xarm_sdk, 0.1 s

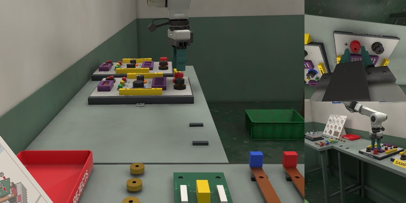R 611 -285 82, 0 0 -100, -21 98 0, 36. Base. Camera 734 823 310, -3 -95 -30, -100 3 -3
arm.set_servo_cartesian([611.0, -285.3, 81.9, 179.9, -0.1, -168.1])
arm.set_gripper_position(326)
base.move(0.0, 0.0, 0.0)

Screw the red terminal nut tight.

arm.set_servo_cartesian([611.2, -285.3, 130.5, 179.8, -0.1, -168.1])
